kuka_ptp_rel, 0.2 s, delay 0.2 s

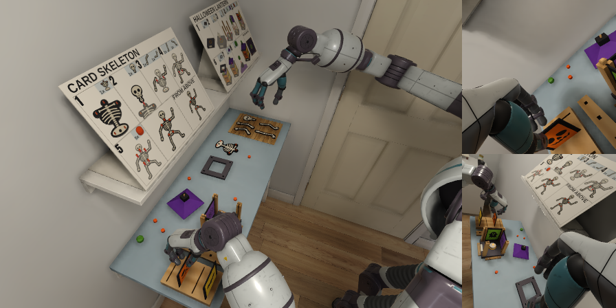R joints 99 25 -69 88 91 -72 -12, 727 88 422, -1 0 -100, 28 96 0, 45, tips 21 25 153, 30 90 155, 6 91 154. L joints 4 45 21 115 21 -83 25, 518 637 139, -9 20 -98, -88 -48 -1, 13, tips 21 -41 153, 33 -74 154, 9 -75 154. Torso joints 526. Base. Camera 161 769 958, 55 -48 -69, -63 -77 3

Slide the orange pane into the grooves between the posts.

R: GRIP(44.7)
L: PTP_REL {A1 -0.22, A2 0.13, A3 -0.36, A4 -0.26, A5 -0.08, A6 0.41, A7 0.38}
L: GRIP(12.9)
